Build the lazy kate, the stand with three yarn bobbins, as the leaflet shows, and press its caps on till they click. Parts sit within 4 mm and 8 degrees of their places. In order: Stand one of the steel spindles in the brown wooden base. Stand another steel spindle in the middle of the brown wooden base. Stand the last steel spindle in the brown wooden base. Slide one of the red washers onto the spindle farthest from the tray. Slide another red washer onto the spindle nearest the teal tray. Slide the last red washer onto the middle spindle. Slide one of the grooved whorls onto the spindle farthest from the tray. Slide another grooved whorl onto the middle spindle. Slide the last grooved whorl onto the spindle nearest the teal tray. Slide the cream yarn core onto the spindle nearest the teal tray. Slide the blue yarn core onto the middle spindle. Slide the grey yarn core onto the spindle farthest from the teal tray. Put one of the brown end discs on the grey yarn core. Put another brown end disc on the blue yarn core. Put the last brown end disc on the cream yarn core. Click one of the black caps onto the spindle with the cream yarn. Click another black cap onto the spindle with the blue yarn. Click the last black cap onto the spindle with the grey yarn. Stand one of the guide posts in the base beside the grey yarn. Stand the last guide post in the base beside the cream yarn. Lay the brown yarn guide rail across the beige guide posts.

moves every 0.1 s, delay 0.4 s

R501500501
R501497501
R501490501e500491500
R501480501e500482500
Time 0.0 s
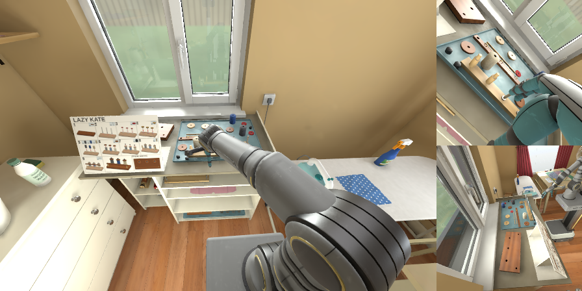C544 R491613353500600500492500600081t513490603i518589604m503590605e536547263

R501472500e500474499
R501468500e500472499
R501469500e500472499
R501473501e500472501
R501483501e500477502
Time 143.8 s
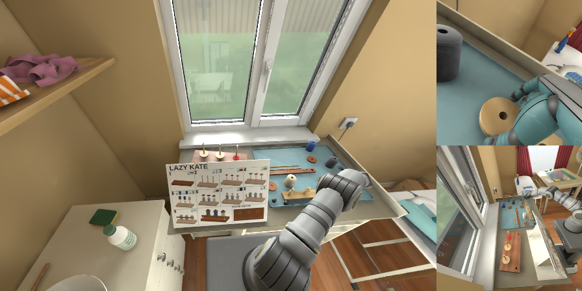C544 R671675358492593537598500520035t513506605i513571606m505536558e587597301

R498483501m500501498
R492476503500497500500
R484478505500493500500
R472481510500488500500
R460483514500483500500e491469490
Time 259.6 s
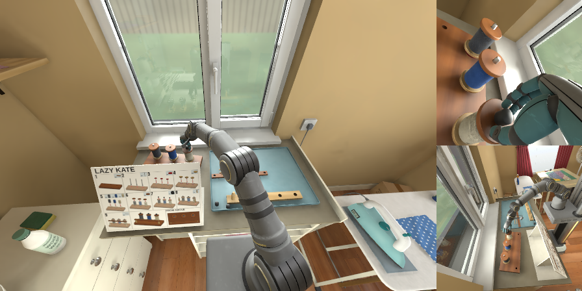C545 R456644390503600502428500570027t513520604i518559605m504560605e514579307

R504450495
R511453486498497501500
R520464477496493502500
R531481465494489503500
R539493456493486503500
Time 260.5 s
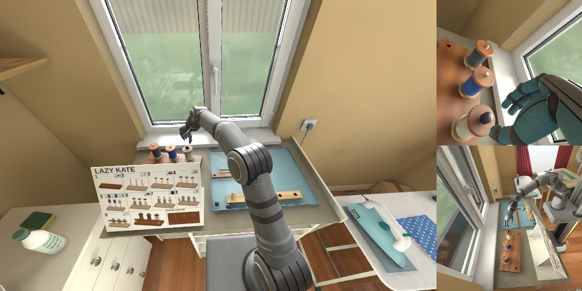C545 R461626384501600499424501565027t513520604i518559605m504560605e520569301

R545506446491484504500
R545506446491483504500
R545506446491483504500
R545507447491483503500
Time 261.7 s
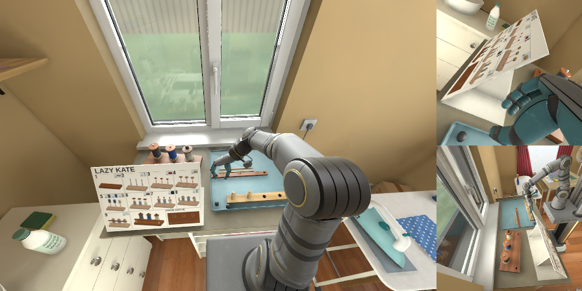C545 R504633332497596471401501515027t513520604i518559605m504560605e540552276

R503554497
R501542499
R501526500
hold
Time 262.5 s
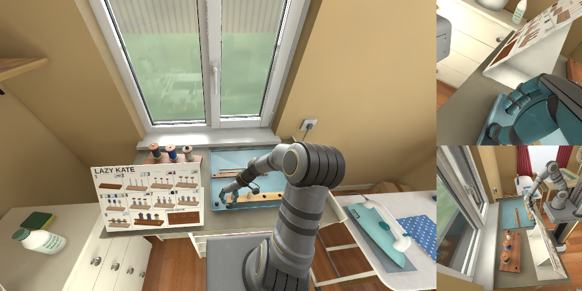C545 R512666322498594465400500506027t513520604i518559605m504560605e547560293

hold
hold
R500500501
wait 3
R500507500
R500515500
R500522500
R500523501
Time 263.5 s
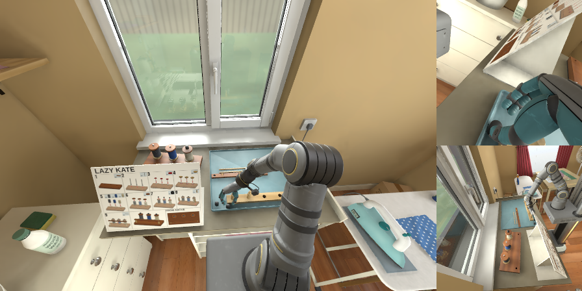C545 R512667322498594466400500506027t513520604i518559605m504560605e547561294

R500517500
hold
R501503500501500500500
Rt500503500i500499500m500497500
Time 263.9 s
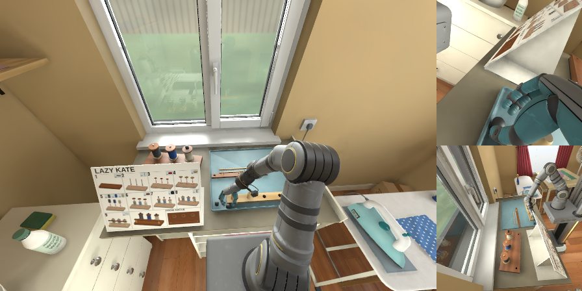C545 R512671322498594465400500506027t513520604i518559605m504560605e548563297

Rt500505500i500497500m500495500
Rm500495500
Rt499504500i500497500m500495500
Rt499503500i500497500m500495500
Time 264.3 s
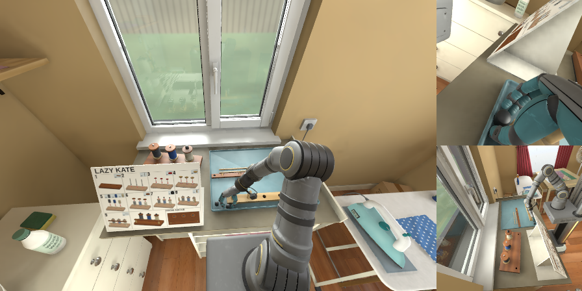C545 R512675322498594466400500506027t513520604i518559605m504560605e549565300

Rt500503500i500497500m500495500
Rt500504500i500497501m500495500
Rt500499500i500497501m500500499
Ri500496500m500501499
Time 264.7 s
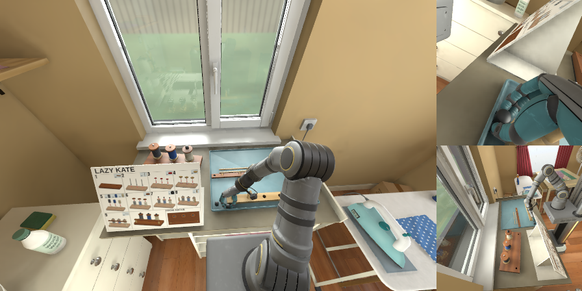C545 R512675322498594466400500506019t513524604i518557605m504555605e549565300

Rt500505499i500498499m500497499
Rt501513497i500495498m500495499
Rt501515496i499495498m500494499
Rt501511497m500496499
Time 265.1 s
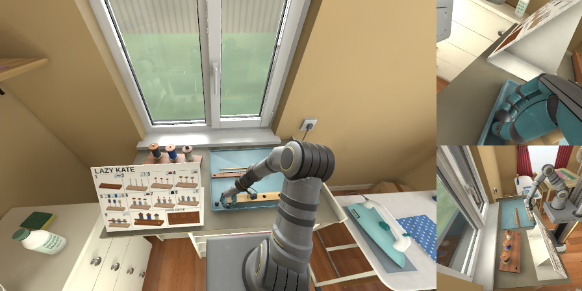C545 R512675322498594466400500506015t513525605i518554606m504552606e549565300

Rt501512496i499494498m500495498
Ri500493498
hold
hold
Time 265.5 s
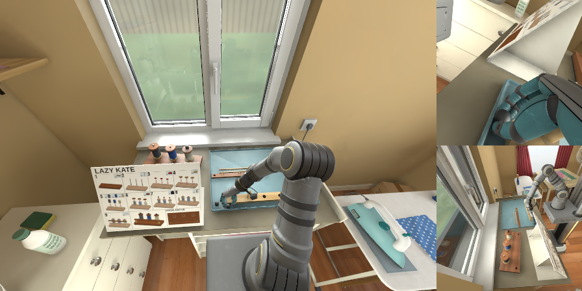C545 R512675322498594466400500506013t513526605i518553605m503551605e549565300

R500491501t500513496i500492497
R500481501m501494497
R500471500
R500464500
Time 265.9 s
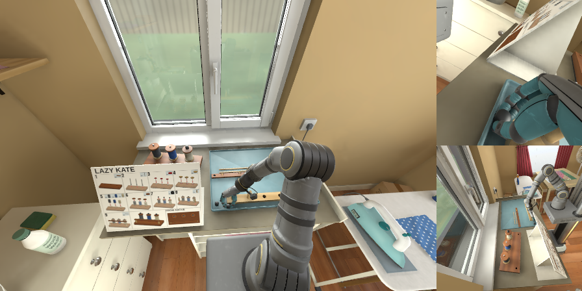C545 R512675322498594466400500506013t513527604i518553605m503551605e549565300

R500454500t501514496
R500445500t501516495i499491497m500493497
R501437500
R501434500
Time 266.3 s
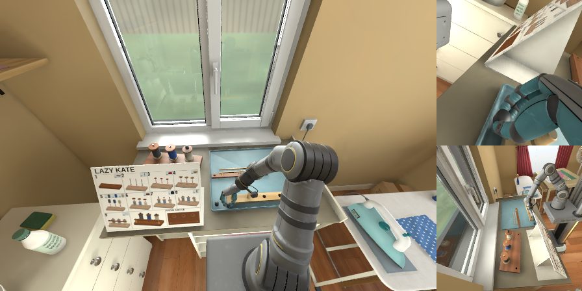C545 R512670322498594466400500506013t513527604i518553605m504551605e548562296

R501434500
R500436500
R500444500
R500455500
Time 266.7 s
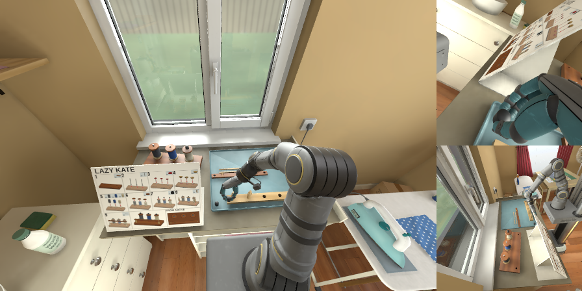C545 R512653322498594467400500506013t513527604i518553605m503551605e544555284

R501472501
R501486501
R501495501
hold
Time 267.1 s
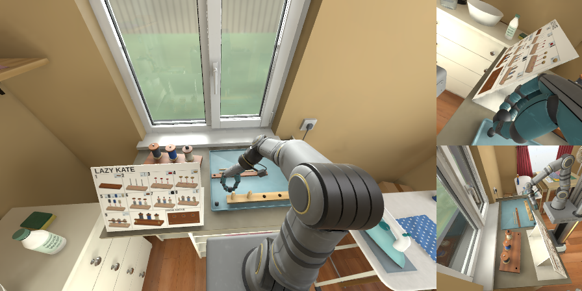C543 R510631326498594467400500507013t513527604i518553605m503551605e538549275

hold
hold
B500506500
B500517500
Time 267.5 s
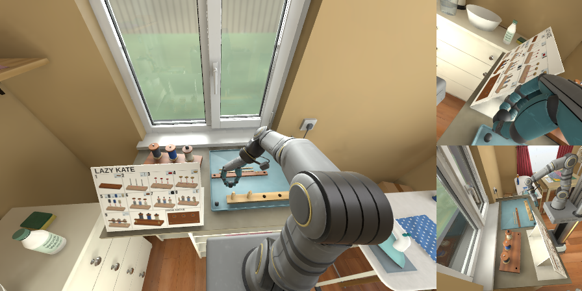C543 R510624326498594466400500507013t513527604i518553605m503551605e536548272

B500530500
B500541500
B500551500
B500559500
B500564500
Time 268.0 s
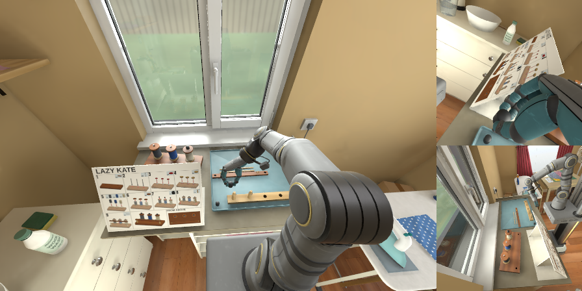C544 R511623326498594466400499506013t513527604i518553605m503551605e536548272

B500567500
B501568500
B501566500
B500562500
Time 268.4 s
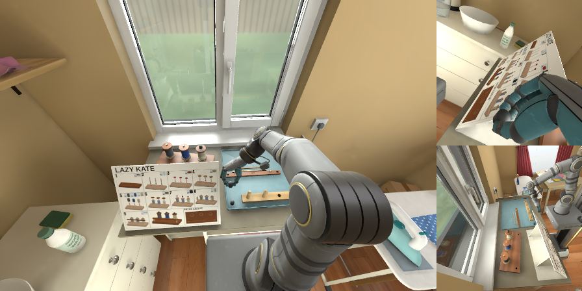C544 R507624327498594466400500506013t513527604i518553605m503551605e533549273

B500555500
B500546500
B500535500
B500523500
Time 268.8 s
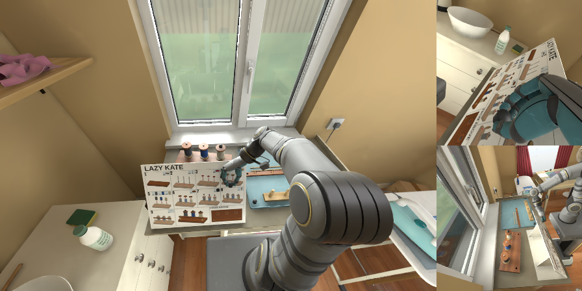C544 R510620326498594466400500507013t513527604i518553605m503551605e536545272

B500510500
Rm501492496
hold
hold
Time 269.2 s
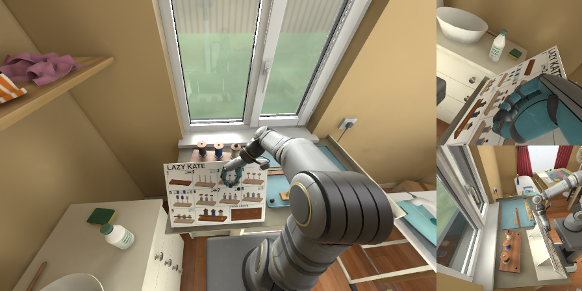C545 R512625324498594466400500506013t513527604i518553605m503551605e539550270

hold
R501487501
R501473501
R501456501
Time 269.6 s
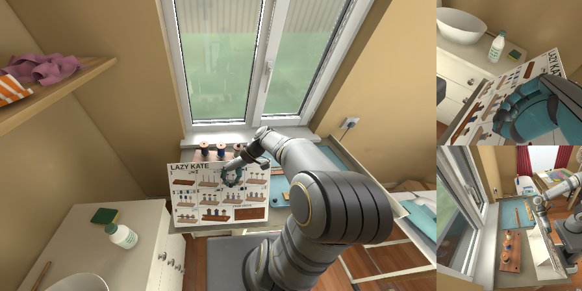C544 R513622329498594466400500505013t513527604i518553605m504551605e539547275

R500446503
R500446510500501500500
R499453519500504500500
R498470531499510500500
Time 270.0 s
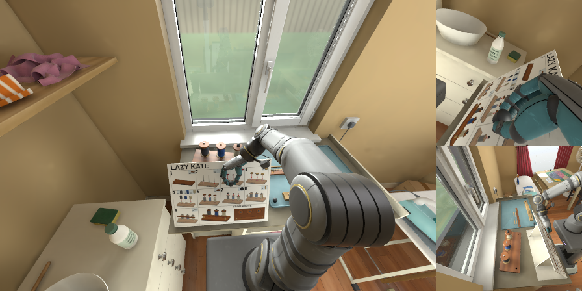C544 R512619329498594466400500505013t513527604i518553605m504551605e539547274

R497486541499517500500
R496501552499521501500
R495510560500523501500
R495515564500524501500
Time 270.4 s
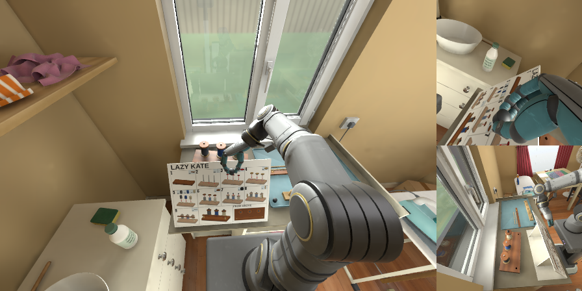C544 R513605328497594467400500508013t513527604i518553605m504551605e537550267

R495518566501525500500
R495518566501525500500
R494518567501525500500
R494518567501525500500
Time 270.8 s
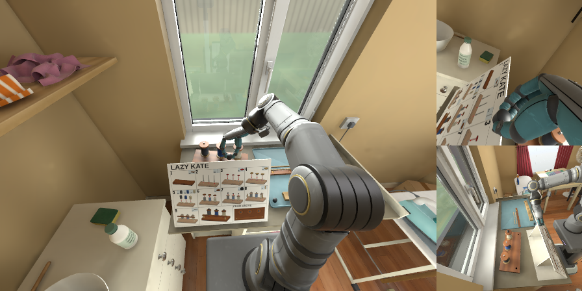C544 R510600347491594467404500527013t513527604i518553605m504551605e541548281

R494519567501525500500
R494519564501525500500
R494519561501524500500
R495520552501523500500
